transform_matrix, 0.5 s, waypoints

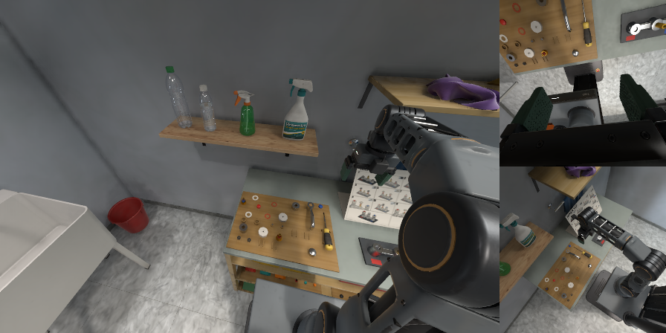R 452 -82 432, 0 0 -100, 0 -100 0, 94. Base. Camera 20 185 808, 72 16 -67, 21 -98 0
matrix: 1.000 0.000 0.001 0.452 0.000 -1.000 0.000 -0.082 0.001 0.000 -1.000 0.432; gripper: 0.094
base: 0.000 0.000 0.000

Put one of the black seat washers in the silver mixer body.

matrix: 1.000 0.008 -0.001 0.438 0.008 -1.000 0.000 -0.027 -0.001 0.000 -1.000 0.375; gripper: 0.054
